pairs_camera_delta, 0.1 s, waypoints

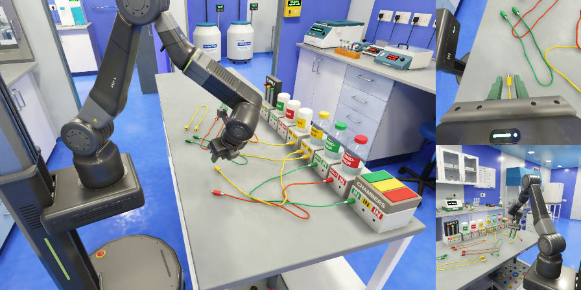R 3 42 850, -28 45 85, 85 -29 44, 26. Base. Camera 547, -2 -85 -53

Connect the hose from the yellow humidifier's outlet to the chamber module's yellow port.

position x=+0 y=+13 z=+7 rotation rx=+0.1 ry=+0.2 rz=+0.1 | base forward=+0 left=+0 turn_left=+0.0
